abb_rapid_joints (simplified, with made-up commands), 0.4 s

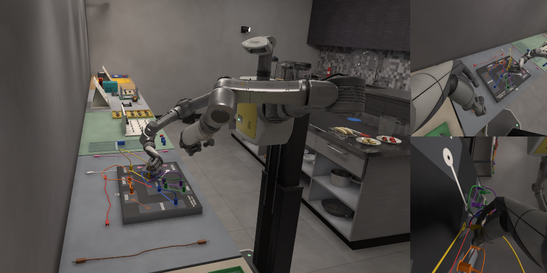R joints 36 57 -52 102 124 -46 -137, 566 -142 73, 52 60 -60, -72 69 7, 0, tips 18 39 122, 22 62 123, 7 49 67, -11 47 60. L joints 92 108 -86 118 139 -60 20, 463 369 400, -43 -54 -73, -90 30 31, 15, tips 16 -29 122, 18 -73 123, 7 -47 80, -11 -44 71. Torso joints 846. Base. Camera 749 1284 759, -30 -90 -32, -95 30 4
T_ROB_R: MoveAbsJ [36.1,57.0,-52.0,102.4,124.1,-46.2,-136.7], v10, fine, tool0;
T_ROB_R: g_MoveTo 0.2;
T_ROB_R: Set_thumb [17.8,39.0,121.7];
T_ROB_R: Set_index [22.0,61.9,123.4];
T_ROB_R: Set_middle [7.1,48.9,67.4];
T_ROB_R: Set_ring [-11.4,47.4,59.6];
T_ROB_L: MoveAbsJ [92.1,108.0,-86.0,117.7,138.9,-60.4,19.5], v10, fine, tool0;
T_ROB_L: g_MoveTo 14.6;
T_ROB_L: Set_thumb [16.2,-29.1,121.9];
T_ROB_L: Set_index [17.5,-72.8,123.4];
T_ROB_L: Set_middle [6.7,-46.8,80.0];
T_ROB_L: Set_ring [-10.8,-43.6,70.9];
Set_torso [845.7];
Set_base [0.0,0.0,0.0];

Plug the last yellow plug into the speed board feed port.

T_ROB_R: MoveAbsJ [35.5,56.3,-51.9,101.4,123.8,-46.5,-137.6], v20, fine, tool0;
T_ROB_R: g_MoveTo 0.0;
T_ROB_R: Set_thumb [19.3,54.4,115.8];
T_ROB_R: Set_index [22.1,46.5,115.1];
T_ROB_R: Set_middle [7.1,48.7,66.8];
T_ROB_R: Set_ring [-11.4,46.4,60.6];
T_ROB_L: MoveAbsJ [92.1,107.9,-86.0,117.6,138.8,-60.4,19.6], v10, fine, tool0;
T_ROB_L: g_MoveTo 15.1;
T_ROB_L: Set_thumb [15.7,-28.7,122.0];
T_ROB_L: Set_index [17.7,-72.9,123.4];
T_ROB_L: Set_middle [6.7,-47.1,79.6];
T_ROB_L: Set_ring [-10.8,-43.6,71.0];
Set_base [-0.1,0.1,0.0];
